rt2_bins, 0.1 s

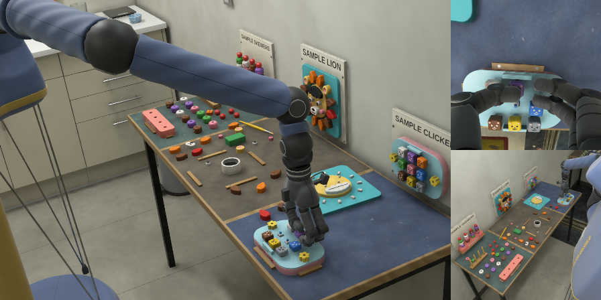R 323 -1062 838, 0 -2 -100, -33 -94 2, 17, tips 0 -18 152, 15 21 160, -15 22 161. Base. Camera -620 -1881 1735, 59 67 -45, 71 -70 -11

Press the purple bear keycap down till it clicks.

0 128 128 127 128 128 128 214 128 127 129 128 128 128 128 128 128 128 128 128
